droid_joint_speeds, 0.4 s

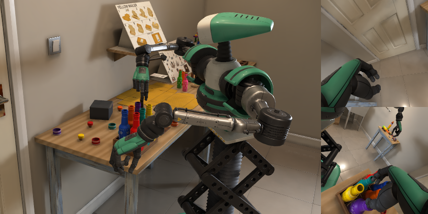R joints 81 101 -66 136 122 -63 -41, 319 -236 249, 0 2 -100, 31 95 2, 46, tips 15 16 125, 24 77 126, 6 77 125, -10 40 62, -22 39 57. L joints 94 77 -80 95 93 -59 -5, 552 379 242, 1 0 -100, -93 36 -1, 13, tips 15 -33 124, 24 -61 125, 6 -61 125, -10 -40 66, -21 -40 59. Torso joints 242. Base. Camera 777 1304 822, -31 -88 -36, -95 31 5

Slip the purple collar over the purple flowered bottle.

[-0.05, -0.15, 0.25, -0.18, -0.66, 0.08, 1.26, 0.52, 0.000, 0.000, 0.000, 0.000, 0.000, 0.000, 0.000, 0.000, 0.000, 0.000, -0.001, 0.007, 0.000, 0.000, 0.000, 0.00, 0.00, 0.00, 0.00, 0.00, 0.00, 0.00, 0.87, 0.000, 0.000, 0.000, 0.000, 0.000, 0.000, 0.000, 0.000, 0.000, 0.000, 0.000, 0.000, 0.000, 0.000, 0.000, 0.000, 0.000, 0.000, 0.000]
